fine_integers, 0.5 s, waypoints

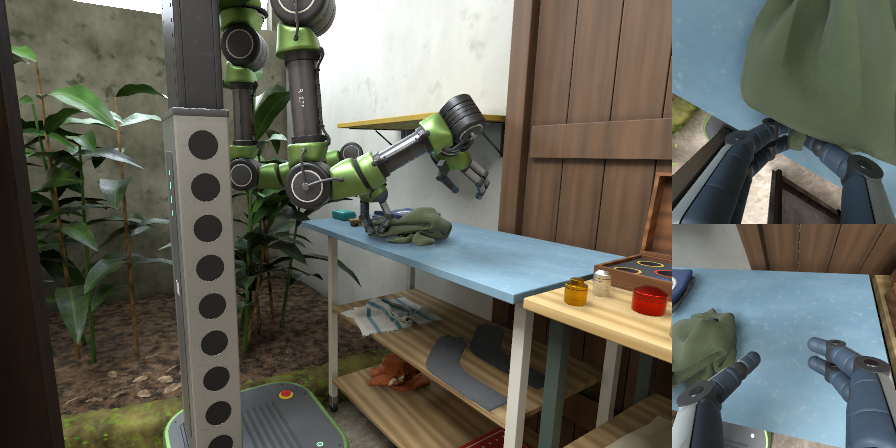R 477 -314 978, 68 18 -71, 25 -97 0, 51, tips 0 -35 145, 12 34 146, -12 34 147. L 396 -17 833, 1 -1 -100, 53 -85 2, 3, tips 0 24 143, 12 4 144, -12 3 145. Base. Camera -284 -1055 1073, 46 87 -18, 88 -47 0
47674,-31401,97811,-27969,-3505,-11480,5145,0,-3485,14536,1151,3375,14649,-1152,3365,14683,39627,-1669,83332,30028,8628,119,314,0,2369,14314,1152,417,14448,-1151,272,14454,0,0,0

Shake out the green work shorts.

47673,-31415,97930,-27958,-3469,-11490,5232,0,-3524,14549,1152,3393,14646,-1152,3399,14688,39416,-1604,84073,29994,8624,86,0,0,337,13553,1151,1872,13597,-1152,1780,13639,-3,7,1
